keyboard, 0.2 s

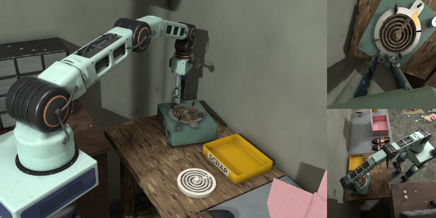R 100 678 1258, 0 100 0, -41 0 -91, 35. Base. Camera 792, 2 51 86, 100 -5 0

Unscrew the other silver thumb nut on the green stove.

> e26
